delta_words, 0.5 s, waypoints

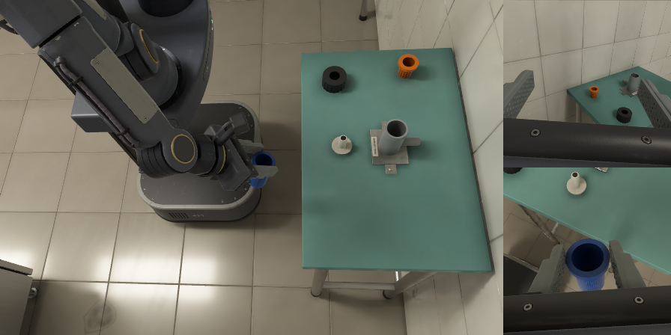R -56 714 326, 58 77 28, 47 -4 -88, 45. L -52 540 946, 79 7 -61, -61 4 -79, 110. Base. Camera 1721, -10 91 40, 99 11 0

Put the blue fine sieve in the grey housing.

R right 194 down 2 away 77 tipaway 8 cw 1 tipright 13 close 4 L right 1 B500500500
